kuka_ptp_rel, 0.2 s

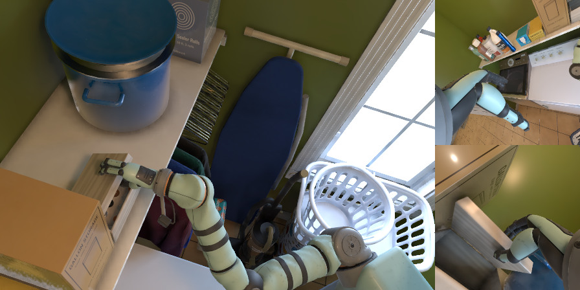R joints 90 18 68 85 128 64 125, 533 -613 147, 55 -55 -63, 45 -44 78, 36, tips 13 15 104, 18 63 105, 4 64 105. L joints 166 32 -99 53 -97 130 -172, 279 -33 294, 0 0 -100, -100 0 0, 81, tips 13 10 103, 18 -89 104, 3 -89 105. Torso joints 460. Camera 597 -194 932, -36 -42 -83, -87 48 14

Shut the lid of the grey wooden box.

R: PTP_REL {A1 -3.77, A2 -3.45, A3 -0.07, A4 7.07, A5 6.43, A6 -0.79, A7 -2.85}
L: PTP_REL {A1 0.04, A2 -0.08, A3 -0.01, A4 -0.07, A5 0.00, A6 0.04, A7 -0.01}
